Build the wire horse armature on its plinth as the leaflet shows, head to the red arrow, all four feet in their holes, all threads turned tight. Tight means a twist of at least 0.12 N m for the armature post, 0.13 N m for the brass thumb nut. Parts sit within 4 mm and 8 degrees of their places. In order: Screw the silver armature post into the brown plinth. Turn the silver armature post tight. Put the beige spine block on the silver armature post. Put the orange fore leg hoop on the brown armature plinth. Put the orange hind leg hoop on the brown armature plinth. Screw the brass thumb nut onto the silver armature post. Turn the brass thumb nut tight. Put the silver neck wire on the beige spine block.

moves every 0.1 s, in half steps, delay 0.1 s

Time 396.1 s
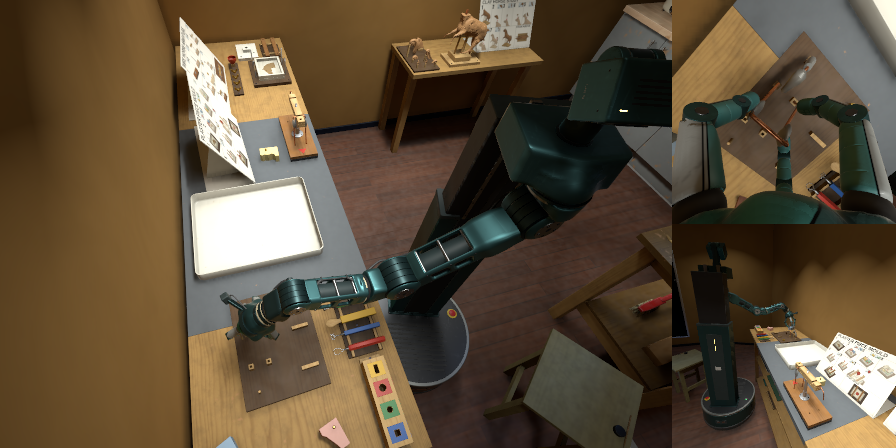C555 R457731327473594520582512556056t500459652i522513649m463521652e549691344

hold
hold
R502492499
R502482499
R500468497t500511497i501501500m515491496
R500458497
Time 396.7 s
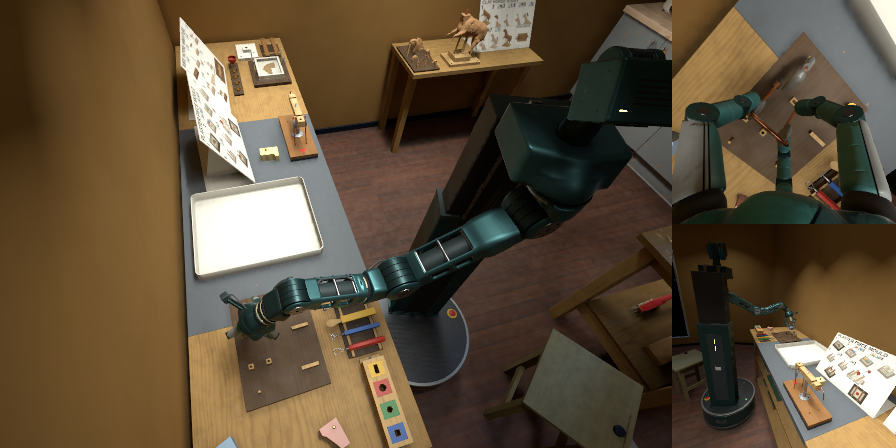C555 R457729327473594520582512556055t500460653i520512649m463522653e549691344

R502462499i502501500m514492496
R502474499m515492496
Ri499500500m516491496
R500496500
hold
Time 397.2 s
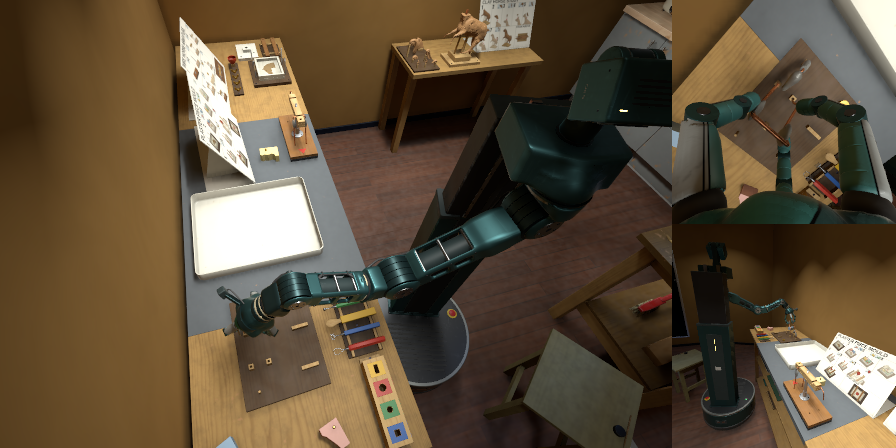C555 R457722327472594520582512556056t500460652i522513649m462522652e548688344

hold
hold
R511496492500496500500
R523494480498488501500
R542492466498478501500
R558486454500468500500
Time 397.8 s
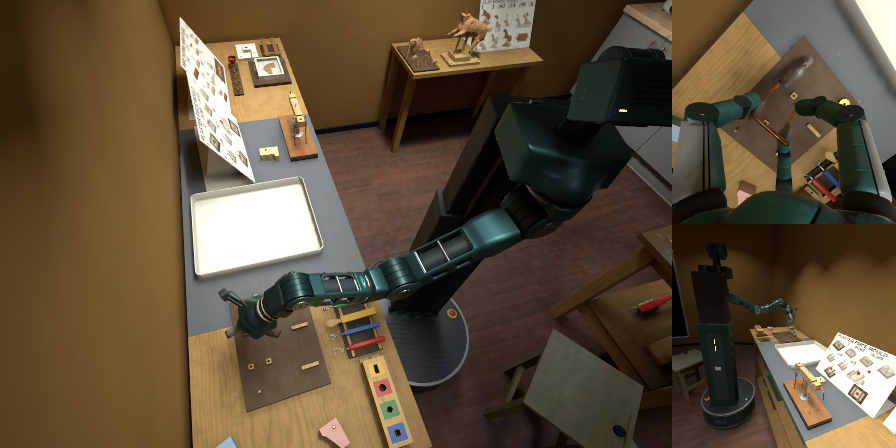C555 R459721325471594519580513559055t500460652i521512649m463522652e549691343

R570484443501460502500
R576482438500458503500
R579482436500456503500
R579482436500454503500m517492496
R578482437502454503500m517492496
